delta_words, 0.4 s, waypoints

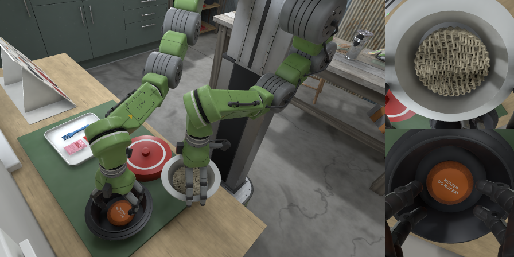R -140 613 338, -1 100 -3, 98 0 -18, 63, tips 19 -40 147, 18 39 147, -18 39 146, -18 -38 146. L 54 556 403, 0 100 1, 14 1 -99, 126, tips 19 88 137, 18 -86 139, -18 -84 139, -18 90 137. Base. Camera 691, 7 68 73, 99 -11 0

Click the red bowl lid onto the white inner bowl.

R right 12 up 43 away 69 tipaway 1 close 22t500512500i500490500m500490500r500509500 L left 6 up 1 near 2 tipaway 0t500495503i500504502m500507503r500498501 B500500500
